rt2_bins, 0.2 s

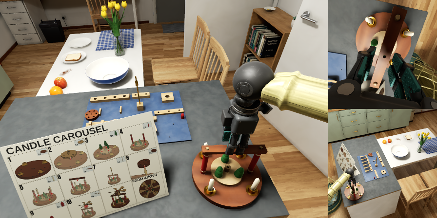R 522 -434 189, 0 0 -100, -100 8 0, 40. Base. Camera 158 -214 698, 73 -3 -69, -8 -100 -4

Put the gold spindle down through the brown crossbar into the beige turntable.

0 148 144 142 128 128 130 165 128 128 128
